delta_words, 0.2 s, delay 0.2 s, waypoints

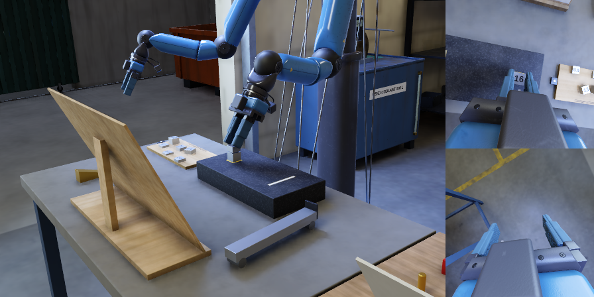R -419 390 1974, -45 88 -14, -30 0 96, 94. L 8 391 1213, -45 83 -32, -57 0 82, 25. Base. Camera 494, -2 32 95, 100 5 0

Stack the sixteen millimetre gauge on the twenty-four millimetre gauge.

R near 1 tipaway 0 L down 2 tipaway 0 close 25
